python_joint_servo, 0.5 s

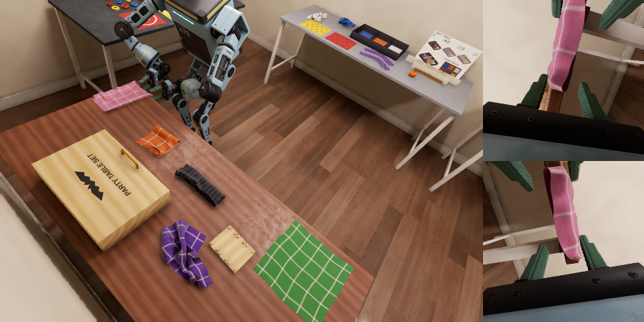R joints 83 20 -129 108 -45 -99 29, 434 -59 -19, 98 21 -5, 4 2 100, 52. L joints 75 22 -118 106 -51 -92 23, 438 42 -18, 98 -21 -4, -4 0 -100, 52. Torso joints 403. Base. Camera 1186 1112 1005, -58 -29 -76, -63 75 19
right.servo_j([1.455, 0.350, -2.258, 1.879, -0.785, -1.735, 0.512])
right.gripper.move(0.052)
left.servo_j([1.308, 0.393, -2.056, 1.844, -0.892, -1.608, 0.408])
left.gripper.move(0.052)
torso.move(0.403)
base.move(0.000, 0.000, 0.000)

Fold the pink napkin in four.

right.servo_j([1.437, 0.378, -2.203, 1.860, -0.801, -1.672, 0.494])
left.servo_j([1.324, 0.393, -2.044, 1.825, -0.874, -1.580, 0.420])
